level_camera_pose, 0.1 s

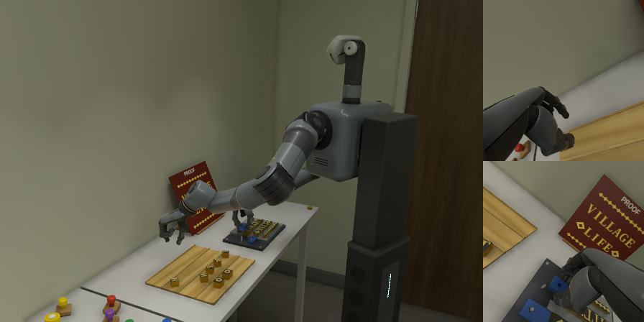R 24 743 1680, 9 99 -5, -88 11 46, 21, tips 17 29 123, 25 67 125, 6 66 125, -13 42 57. L -229 680 1400, -3 100 2, 98 3 -22, 16, tips 16 -24 123, 25 -68 125, 6 -44 75, -13 -40 66. Base. Camera 1613, 1 27 96, 100 -2 0
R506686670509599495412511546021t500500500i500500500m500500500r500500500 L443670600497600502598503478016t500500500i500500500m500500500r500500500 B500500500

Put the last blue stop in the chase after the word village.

R504689666509599495411511545007t501511497i500495499m500494498 L443670600497600502598504478016
